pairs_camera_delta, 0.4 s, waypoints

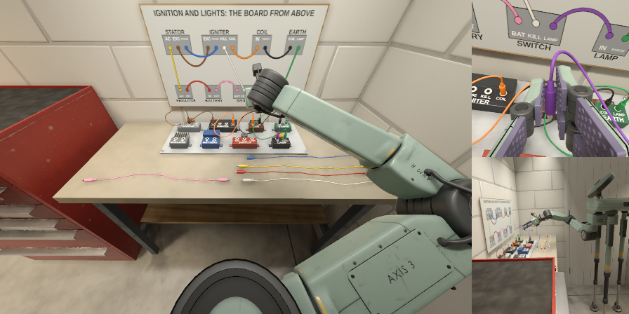R 71 -213 579, 1 -28 96, 99 -14 -5, 11. Base. Head 0 43. Camera 442, 0 -73 -68

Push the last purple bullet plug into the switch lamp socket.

position x=-1 y=+67 z=+46 rotation rx=+9.1 ry=-3.0 rz=+8.0 grip=-2 | base forward=+0 left=+0 turn_left=+0.0
